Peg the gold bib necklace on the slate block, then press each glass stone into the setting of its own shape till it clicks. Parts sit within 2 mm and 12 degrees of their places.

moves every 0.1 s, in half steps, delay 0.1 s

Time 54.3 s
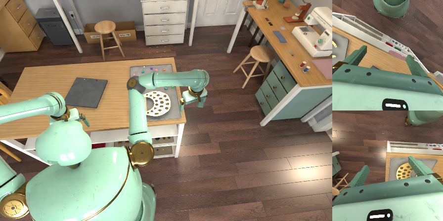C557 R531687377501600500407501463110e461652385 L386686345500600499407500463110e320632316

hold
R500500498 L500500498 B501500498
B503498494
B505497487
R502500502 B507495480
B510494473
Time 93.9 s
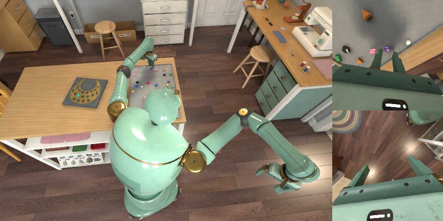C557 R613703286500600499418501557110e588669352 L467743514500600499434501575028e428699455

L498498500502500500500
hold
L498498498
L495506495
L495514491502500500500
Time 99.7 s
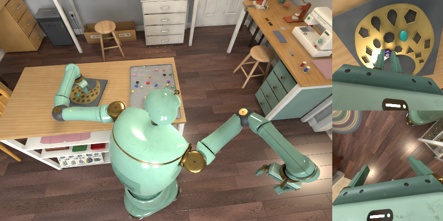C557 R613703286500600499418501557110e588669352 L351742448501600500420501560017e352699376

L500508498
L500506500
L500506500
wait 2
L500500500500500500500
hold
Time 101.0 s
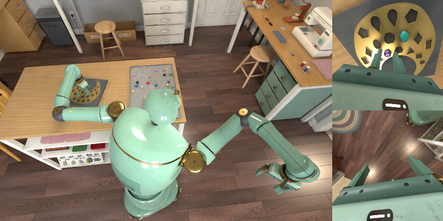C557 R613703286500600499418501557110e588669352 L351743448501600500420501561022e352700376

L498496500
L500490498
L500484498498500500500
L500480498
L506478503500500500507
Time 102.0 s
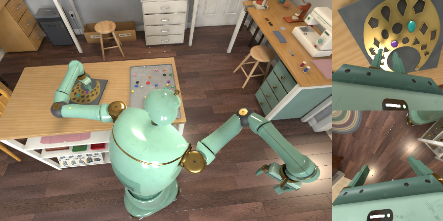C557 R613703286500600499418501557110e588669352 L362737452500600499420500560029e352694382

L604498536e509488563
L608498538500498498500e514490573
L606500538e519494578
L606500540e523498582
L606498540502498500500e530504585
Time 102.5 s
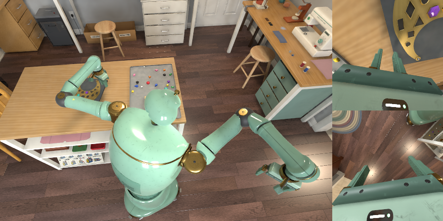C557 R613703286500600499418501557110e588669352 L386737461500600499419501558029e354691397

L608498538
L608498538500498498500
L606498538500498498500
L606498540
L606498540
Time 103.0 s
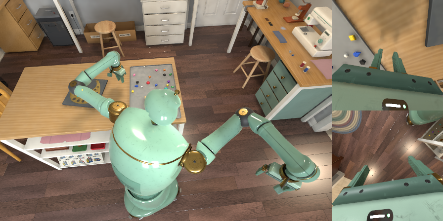C557 R613703286500600499418501557110e588669352 L415737472500600499418501557029e365694421

L606498540502498500500
L606498540e583516574
L606498540502498500500
L602498539
L593504534500498498500
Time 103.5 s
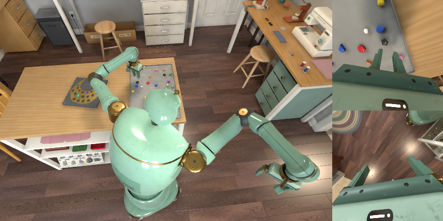C557 R613703286500600499418501557110e588669352 L443738483499600499417500555029e386700442

L579516530
L558524525502498500500
L538526515
L521518509
L506508503
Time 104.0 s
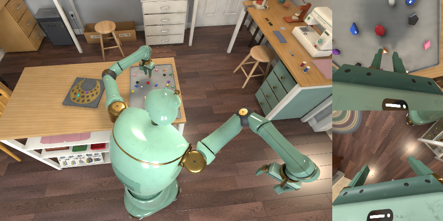C557 R613703286500600499418501557110e588669352 L463743490499600499416500554029e405703451

hold
L498500500
hold
hold
L498504498502500498500
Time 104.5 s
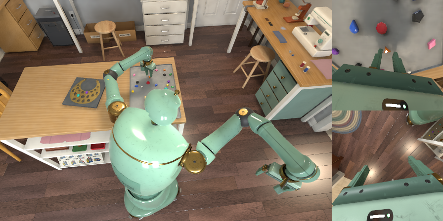C557 R613703286500600499418501557110e588669352 L463744491500600499416500554029e405703451

L498510498
L498514498
L500514500
L500512500
hold
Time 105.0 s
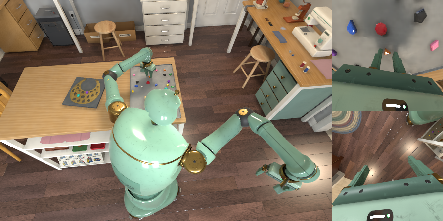C557 R613703286500600499418501557110e588669352 L463746491500600500416500554029e404705450

L498502498
L498500498500498500480
hold
hold
hold
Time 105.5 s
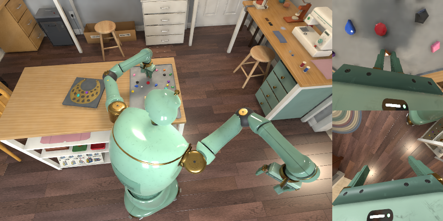C557 R613703286500600499418501557110e588669352 L463748490500600500415500553017e404705450

L500498500
L500494500
L500486498
L500478498
L498472498
L483466494
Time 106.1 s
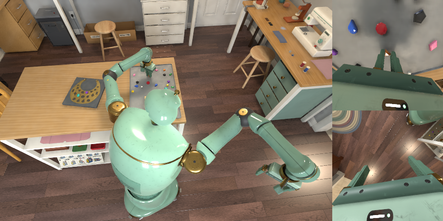C557 R613703286500600499418501557110e588669352 L463744490501600500416500554017e404703450

L464464489500502500500
L441468482
L422478476
L405488472500502502500
L395496470
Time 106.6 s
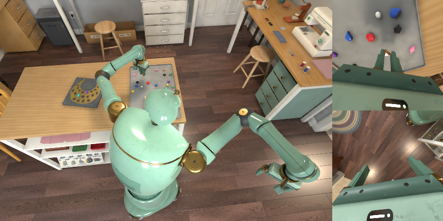C557 R613703286500600499418501557110e588669352 L447737486501600501416500555017e389700444

L389500467
L387500467498502500500
L387500467
L387502467498502500500
L389502467
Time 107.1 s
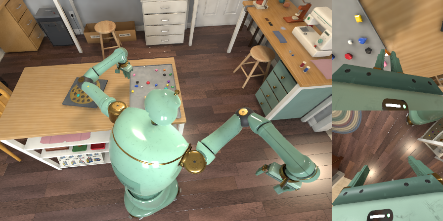C557 R613703286500600499418501557110e588669351 L420737478501600501417500556017e372697429

L389500469
L389500469500502502500
L389500469
L389500469500502500500
L389500469e474500429
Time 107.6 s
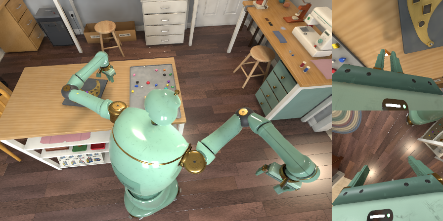C557 R613703286500600499418501557110e588669351 L391737470500600500418500557017e358691407

L389502469500502502500e479506436
L389502469e484508442
L389500469e489506449
L389500469500502500500e492508453
L391500470e493512465
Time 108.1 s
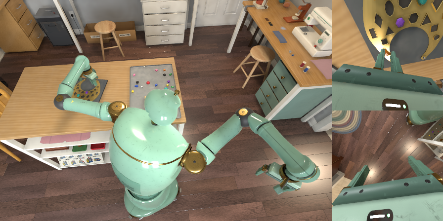C557 R613703286500600499418501557110e588669352 L362737461501600500419500558017e353692390

L393500470500502502500e495514474
L408504474e497514480
L427510480e499516490
L450512487
L467510492500502502500
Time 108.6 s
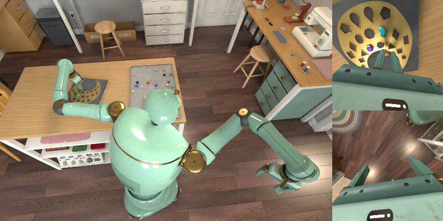C557 R613703286500600499418501557110e588669352 L338739454501600500420501560017e352695384

L483506496
hold
hold
L502500500
L502504500498498500500
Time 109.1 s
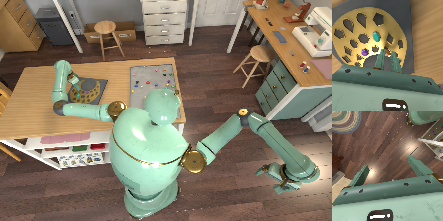C557 R613703286500600499418501557110e588669352 L335740453500600500420500560017e352697383

L502508500
L502510500
L500510500
L500508498
L500508498
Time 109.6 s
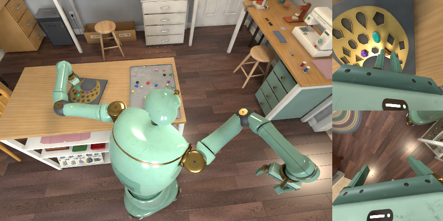C557 R613703286500600499418501557110e588669352 L336742453500600499420501560017e352697384

L500508500
L500506500
L500506500
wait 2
L500500500
hold
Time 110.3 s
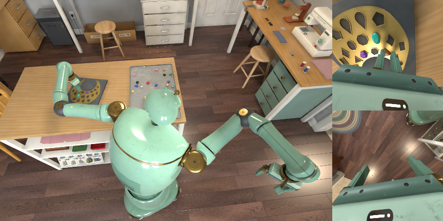C557 R613703286500600499418501557110e588669352 L335743453500600500420500560017e352698383

hold
hold
L500500500500500500515
L500500500500500500506
hold
hold
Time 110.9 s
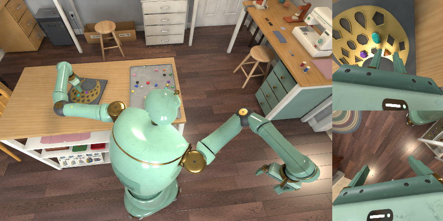C557 R613703286500600499418501557110e588669352 L336743453500600499420500560026e352698383

L500496500
L500490500
L500484498
L500478498
L506478501500502500503
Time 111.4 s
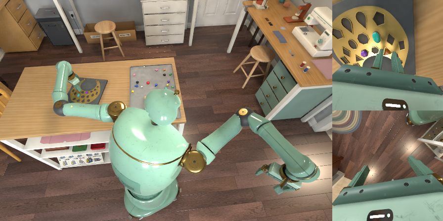C557 R613703286500600499418501557110e588669352 L336741453500600499420500560023e352697384

L521482509
L543488518500504500500
L564492526500508500500e503494520
L581494533500510498500e504496528
L592496538500510498500e505494540
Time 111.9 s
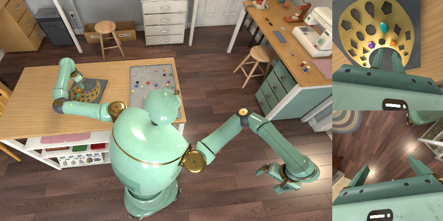C557 R613703286500600499418501557110e588669352 L346737458500600500422500563026e352694387

L598498541500510500500e508492545
L605498542500510500500e511496551
L605498542500510498500e516496560
L603498543500510498500e518502560
L603500543500510500500
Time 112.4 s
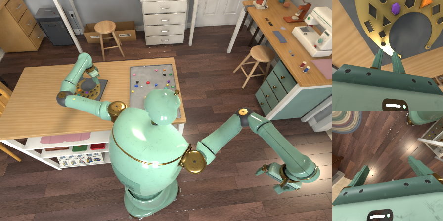C557 R613703286500600499418501557110e588669352 L370737468500600499428501569026e355692398

L603498543502510500500
L603498543502510498500
L603498543500510498500
L603498543500510500500
L603498545502510500500
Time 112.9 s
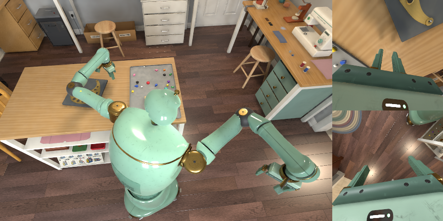C557 R613703286500600499418501557110e588669352 L400737481500600499435501576026e366695421

L603498543502510500500
L598500541500510500500
L590504538500510500500
L575516532502510500500
L558524525502510498500
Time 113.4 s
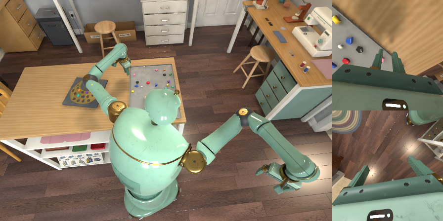C557 R613703286500600499418501557110e588669352 L423738491500600499442501581026e379699436

L536526515502508498500e525504519
L521518509
L508508503502502500500
hold
hold
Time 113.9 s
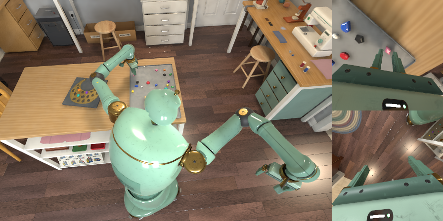C557 R613703286500600499418501557110e588669352 L433743495500600499446501584026e386701441

hold
hold
hold
L498498498
hold
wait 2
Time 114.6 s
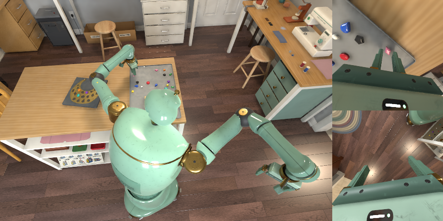C557 R613703286500600499418501557110e588669352 L432743495500600500446501584026e386700441

L500506500500502500500
L500514502502504500500
L500516502
L498514500
L500512498
L500508498
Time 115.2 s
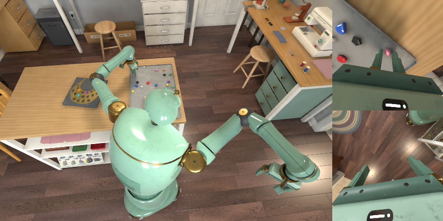C557 R613703286500600499418501557110e588669352 L432747496500600500448500585026e385702441

L500504500
hold
hold
L500498498500500500482
hold
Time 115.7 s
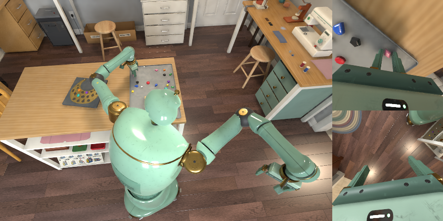C557 R613703286500600499418501557110e588669352 L432748496500600500448500585026e385702441

hold
hold
hold
L498492500
L498484500
L500476498
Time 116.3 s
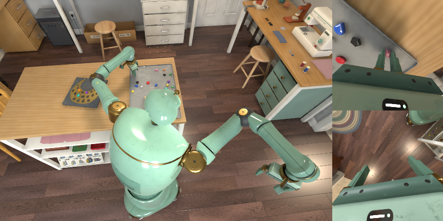C557 R613703286500600499418501557110e588669352 L432746496500600500448500585015e385701441

L497472496
L483468490
L465464482498496500500
L444468471498494500500
L428478463500492502500
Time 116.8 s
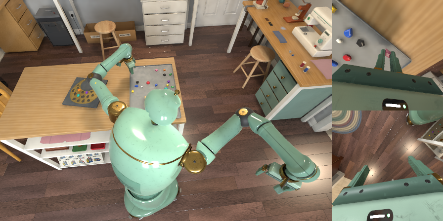C557 R613703286500600499418501557110e588669352 L428739493500600500446500584015e383699439

L414488457500492500500
L405496454498492500500
L401500453498492500500
L401500451498492500500
L403500453500492500500
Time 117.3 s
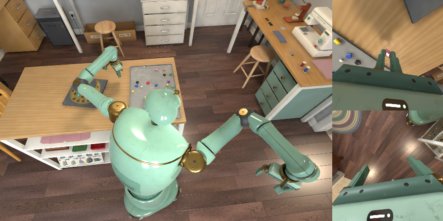C557 R613703286500600499418501557110e588669352 L404737482500600500440500580015e367695424

L401500453500492500500e457490423
L401500453500492500500
L403500453498490500500
L401500453498490502500
L401500453500492502500
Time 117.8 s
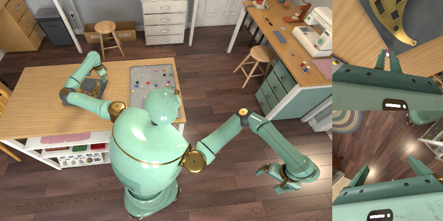C557 R613703286500600499418501557110e588669351 L378736469500600500434500575015e356692403

L403500453500492500500e483506436
L401500453500492500500e488512441
L401500455500492502500e491510449
L401500453500492502500e494508452
L405500454500490500500e496508458
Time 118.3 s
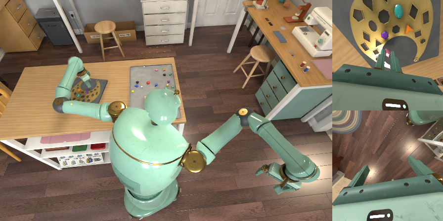C557 R613703286500600499418501557110e588669351 L350736456500600500429500570015e352694383

L409502456500490500500e498510468
L423506464498492502500e499512478
L437510470498492502500
L457510482500494502500
L474508487500494502500
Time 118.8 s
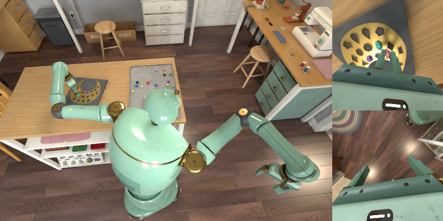C557 R613703286500600499418501557110e588669351 L332738447500600500424500565015e352696378

L489506493
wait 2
L500498500
hold
L500504500500500498500
L500510502
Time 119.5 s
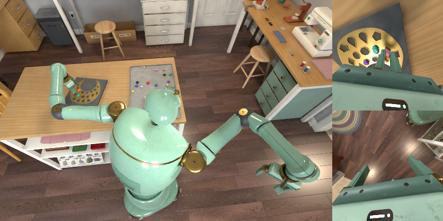C557 R613703286500600499418501557110e588669352 L330739446499600500423500563015e352696377

L500512502
L500510500
L500508498
L500508498
L500510500
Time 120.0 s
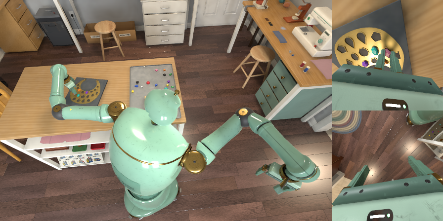C557 R613703286500600499418501557110e588669352 L330742446500600500422501563015e352698378

L500510500
hold
hold
L500504500500502498500
hold
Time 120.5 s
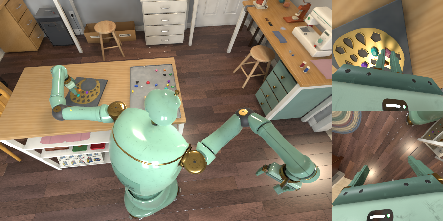C557 R613703286500600499418501557110e588669352 L330743446500600500422500563015e352698377

hold
L500500500500500500500
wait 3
L500500500500500500515
L500500500500500500505
hold
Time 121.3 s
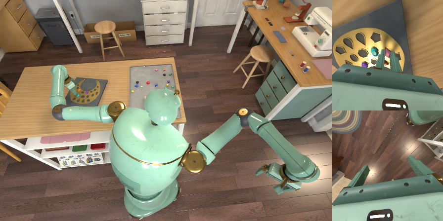C557 R613703286500600499418501557110e588669352 L330743446500600500423500563021e352698377

hold
hold
L500494498
L500486498
L500480498
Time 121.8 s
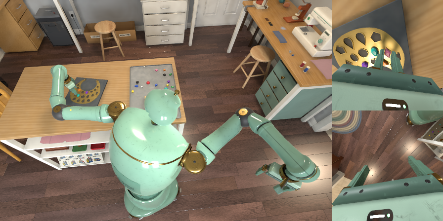C557 R613703286500600499418501557110e588669352 L330742446501600500423500563020e352698377

L500478500500500500503
L514480502
L535484503
L559490506500502500500
L580494509e500490498
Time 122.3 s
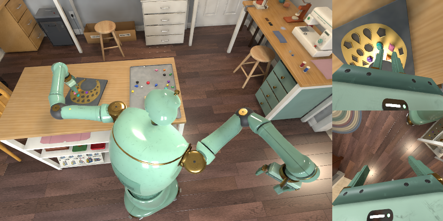C557 R613703286500600499418501557110e588669352 L335738447500600500423500563023e352695377

L599496513e501490504
L609498516e502484512
L613500515498502498500e503480520
L615500515e502484530
L617498515e503486538
